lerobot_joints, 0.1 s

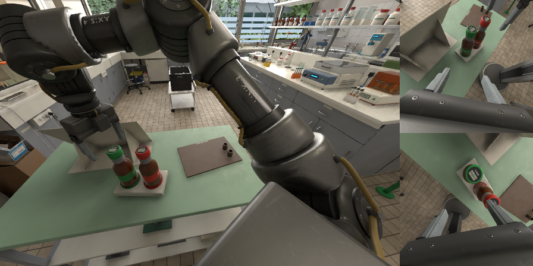R joints 130 -2 -115 80 -71 43 143, 532 -24 325, 0 0 -100, 46 -89 0, 90. L joints 121 31 -121 69 -53 61 -128, 625 212 343, -6 -63 -77, -100 9 0, 74. Torso joints 708. Head -39 38. Camera 116 -55 616, 60 -50 -62, -64 -77 0
{"right_j1.pos": 129.6, "right_j2.pos": -1.8, "right_j3.pos": -115.5, "right_j4.pos": 80.3, "right_j5.pos": -70.6, "right_j6.pos": 43.3, "right_j7.pos": 143.2, "right_grip.pos": 82, "left_j1.pos": 120.9, "left_j2.pos": 31.0, "left_j3.pos": -120.7, "left_j4.pos": 68.6, "left_j5.pos": -52.7, "left_j6.pos": 61.1, "left_j7.pos": -128.1, "left_grip.pos": 67, "t1.pos": 707.6, "pan.pos": -39.5, "tilt.pos": 38.5}

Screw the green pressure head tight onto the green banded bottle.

{"done": true}
